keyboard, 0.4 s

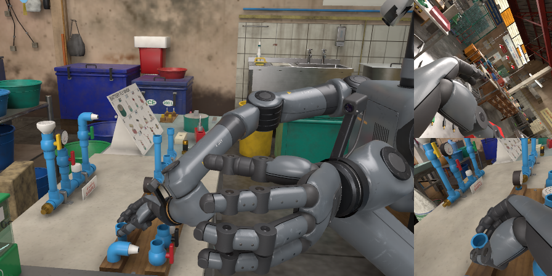R -187 446 752, -79 61 -7, -9 -1 100, 25, tips 17 24 124, 25 66 125, 6 66 125, -13 40 66. L 11 136 301, -100 -7 2, 2 -1 100, 96, tips 17 13 122, 29 -106 123, 6 -107 125, -18 -107 121. Base. Camera 479, 1 29 96, 100 -2 0

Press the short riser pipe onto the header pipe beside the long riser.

R> r11 x18 thumb 3 30 -9 index -1 -16 -3 middle 0 -8 -5 ring 0 0 -2
